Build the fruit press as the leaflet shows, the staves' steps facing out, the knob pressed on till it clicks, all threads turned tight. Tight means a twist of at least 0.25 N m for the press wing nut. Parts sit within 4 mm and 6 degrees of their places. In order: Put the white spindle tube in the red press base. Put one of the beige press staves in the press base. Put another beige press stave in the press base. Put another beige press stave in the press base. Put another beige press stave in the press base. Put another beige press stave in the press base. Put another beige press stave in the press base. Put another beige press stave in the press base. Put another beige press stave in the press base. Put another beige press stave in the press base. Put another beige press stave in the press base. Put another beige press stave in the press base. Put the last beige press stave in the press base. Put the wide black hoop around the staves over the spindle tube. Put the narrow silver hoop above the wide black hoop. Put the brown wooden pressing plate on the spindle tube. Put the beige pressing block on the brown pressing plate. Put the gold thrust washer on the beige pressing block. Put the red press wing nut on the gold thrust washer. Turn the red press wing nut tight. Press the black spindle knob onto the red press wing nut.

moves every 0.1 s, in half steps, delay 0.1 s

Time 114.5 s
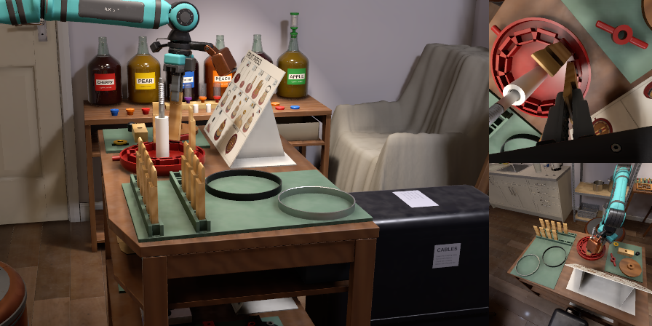C517 R452608739492599490529512595007

R497504503
R497506500
R500504500
R501500501
R503498503
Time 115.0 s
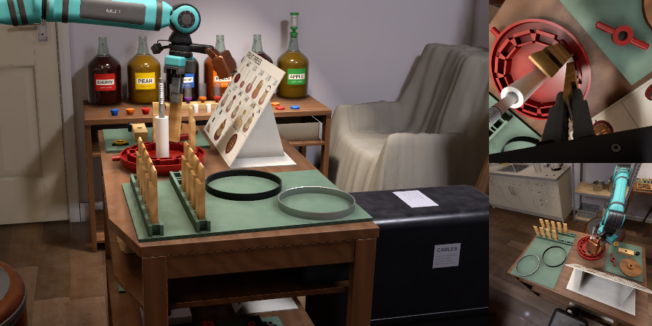C517 R452610740490599490529513595007

R503498503
R500502500503500497500
R496504496506500494500
R493504493507500493500
R492506492507500493500
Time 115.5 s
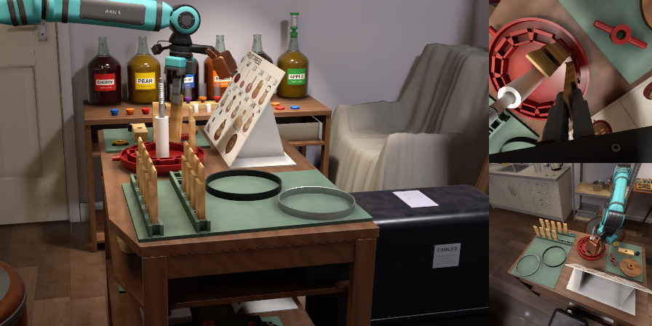C517 R452610739493599492529510595007

R492504494506498494500
R490504493507498493500
R490504493506500494500
R490506493506500494500
R492508494506500494500
